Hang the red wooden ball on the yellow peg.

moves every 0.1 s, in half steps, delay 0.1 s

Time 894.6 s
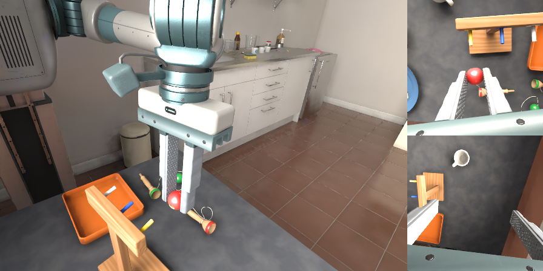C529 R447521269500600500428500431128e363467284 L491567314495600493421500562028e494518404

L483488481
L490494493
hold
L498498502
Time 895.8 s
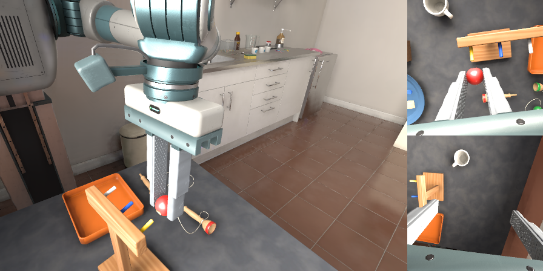C529 R447521269500600500428500431128e363467284 L488566310494600493424500565028e491517399

L496500498502502498500
L494502494502504498500
L491504489504504496500
L489506489
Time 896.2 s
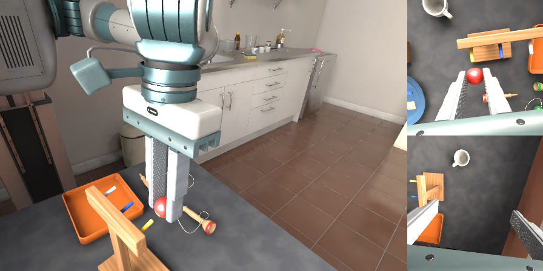C529 R447521269500600500428500431128e363467284 L488566309495600494425500566028e491517398

L485506487
L485504487
L485504487
L485504487
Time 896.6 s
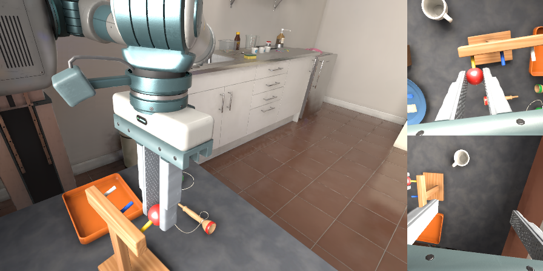C529 R447521269500600500428500431128e363467284 L486567307496600495425500566028e489517394

L485504487
L485502489
L489502491
L492500495
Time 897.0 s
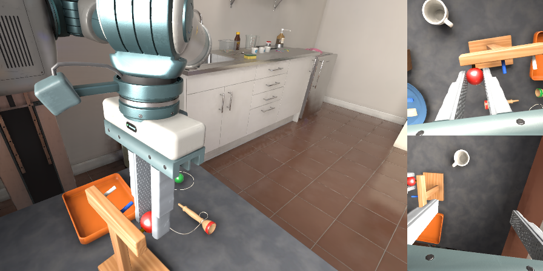C529 R447521269500600500428500431128e363467284 L483568305496600495425500566028e487517392

hold
hold
hold
hold
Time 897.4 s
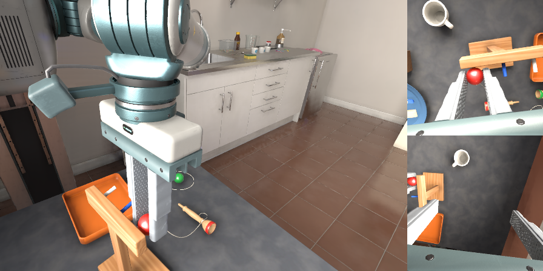C529 R447521269500600500428500431128e363467284 L483569304496600495425500566028e487517391

L498498502500500500516
hold
hold
hold
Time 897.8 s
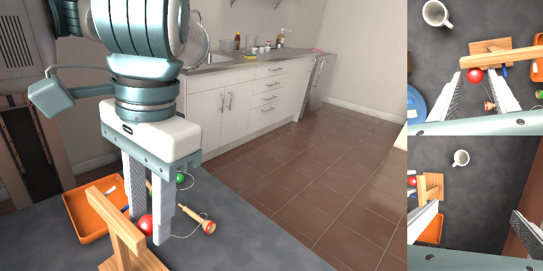C529 R446521269500600500428500431128e363467284 L483569304496600495425500566044e487517391

L500492504
L503480508
L511458515
L518434525
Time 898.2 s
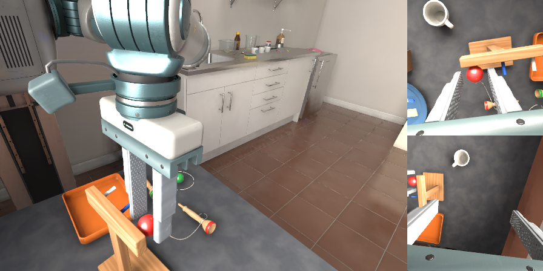C529 R447521269500600500428500431128e363467284 L483567304496600495425500566044e487517391

L528416536500500500530
L535408544e524438530
L533418542500500500527e520434529
L526438534e515446523
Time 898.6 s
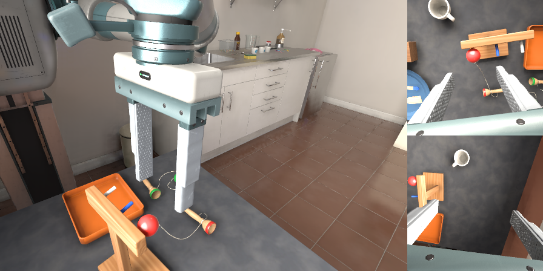C529 R447521269500600500428500431128e363467284 L488554310496600495425500566080e490510395

L515462523
L507480513
hold
hold
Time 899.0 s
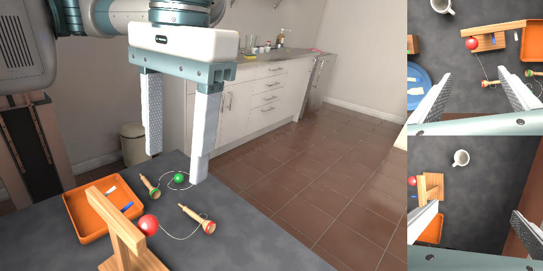C529 R447521269500600500428500431128e363467284 L491547313496600495425500566080e492503399

hold
hold
hold
hold
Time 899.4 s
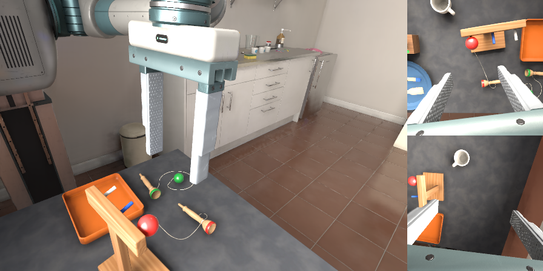C529 R447521269500600500428500431128e363467284 L491547314496600495425500566080e492503399

hold
hold
hold
hold
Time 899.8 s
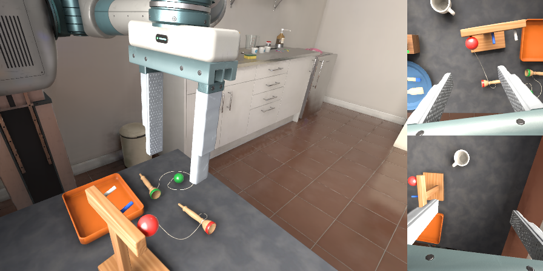C529 R447521269500600500428500431128e363467284 L491547313496600495425500566080e492503399

hold
hold
hold
hold
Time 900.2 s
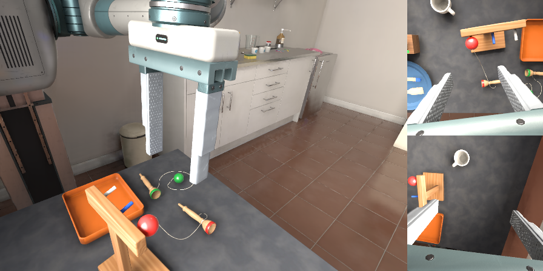C529 R447521269500600500428500431128e363467284 L491547313496600495425500566080e492503399

hold
hold
hold
hold
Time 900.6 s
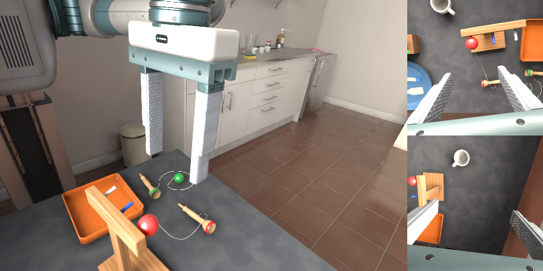C529 R447521269500600500428500431128e363467284 L491547313496600495425500566080e492503399

done
